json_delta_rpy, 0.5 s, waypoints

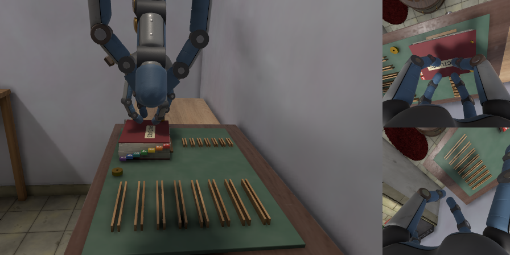R 610 -291 1158, 0 0 -100, 100 0 0, 9, tips 0 -14 179, 146 0 157, 0 14 179, -146 0 158. L 600 116 983, 0 1 -100, -51 86 1, 42, tips 0 31 178, 31 0 179, 0 -31 179, -31 1 179. Base. Camera 613 -626 1217, 13 93 -34, 99 -12 5

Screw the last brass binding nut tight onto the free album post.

{"right": {"position": {"x": -0.2, "y": -0.2, "z": 0.1}, "thumb": {"thumb_x": 0.0, "thumb_y": 0.4, "thumb_z": -0.1}, "index": {"index_x": 0.1, "index_y": 0.0, "index_z": -0.1}, "middle": {"middle_x": 0.0, "middle_y": 0.1, "middle_z": 0.0}, "ring": {"ring_x": -0.1, "ring_y": 0.0, "ring_z": -0.1}}, "left": {"position": {"x": -35.1, "y": -80.8, "z": -0.2}, "rotation": {"roll": -0.4, "pitch": 0.2, "yaw": 43.6}, "thumb": {"thumb_x": 0.0, "thumb_y": 0.1, "thumb_z": 0.0}, "index": {"index_x": 0.3, "index_y": 0.2, "index_z": 0.2}, "middle": {"middle_x": 0.5, "middle_y": -0.1, "middle_z": 0.3}, "ring": {"ring_x": -0.2, "ring_y": 0.2, "ring_z": -0.2}}, "base": {"forward": -0.1, "left": 0.0, "turn_left": 0.0}}
